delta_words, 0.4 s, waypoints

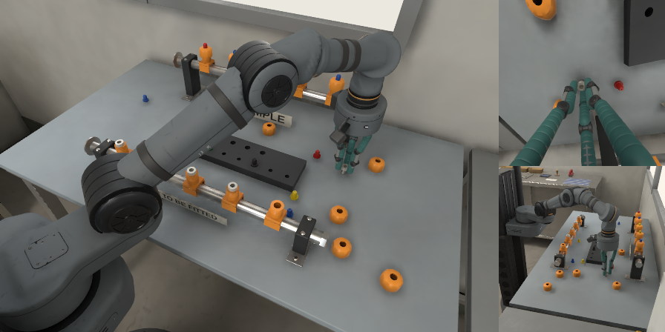R 246 568 567, 6 100 4, -100 6 -4, 18. Base. Camera 600, 0 71 70, 100 -1 0

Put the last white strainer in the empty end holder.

R left 3 up 47 near 3 close 2 B500500500
